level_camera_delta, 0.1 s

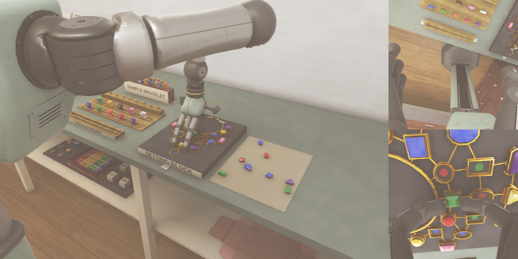R -6 555 872, -3 100 -4, -52 -5 -85, 17, tips 0 -18 129, 23 96 135, 0 16 131, -23 95 135. L -374 94 1039, 0 100 0, 94 0 -33, 126, tips 0 76 145, 23 -74 147, 0 -74 147, -23 -74 147. Base. Camera 589, -1 53 85, 100 1 0

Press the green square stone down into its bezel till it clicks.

R500500500500500500501t500500500i500505496m500501500r500506495 L500500500500500500500 B500500500
